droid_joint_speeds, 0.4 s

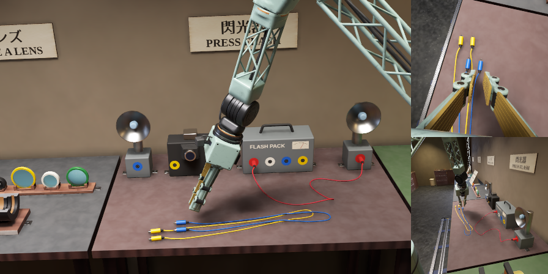R joints 35 43 118 -87 -16 -130, 719 -376 81, 42 3 -91, 7 -100 0, 20. Torso joints 162. Camera 642 1063 962, 2 -91 -42, -100 -1 -4

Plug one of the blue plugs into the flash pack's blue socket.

[-0.06, 0.17, -0.13, 0.25, 0.01, -0.17, 0.89, 0.000]
